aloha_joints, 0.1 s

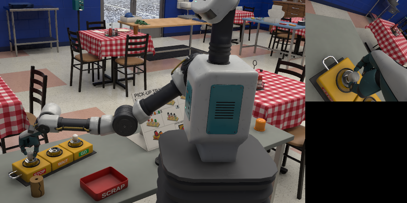R joints 45 5 46 -9 -56 22, 667 -322 101, 0 0 -100, 93 -37 0, 16, tips 14 25 124, 16 69 125, 6 45 69, -10 41 62, -21 41 56. Torso joints 450. Base. Camera 265 963 854, -8 -93 -37, -100 7 4
[0.781, 0.094, 0.801, -0.162, -0.969, 0.384, 0.17, 0.014, 0.025, 0.124, 0.016, 0.069, 0.125, 0.006, 0.045, 0.069, -0.010, 0.041, 0.062, -0.021, 0.041, 0.056, 0.450, 0.000, 0.000, 0.000]

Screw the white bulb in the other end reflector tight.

[0.781, 0.094, 0.800, -0.163, -0.969, 0.384, 0.12, 0.000, 0.030, 0.124, 0.030, 0.064, 0.125, 0.006, 0.045, 0.069, -0.010, 0.041, 0.063, -0.021, 0.041, 0.056, 0.450, 0.000, 0.000, 0.000]
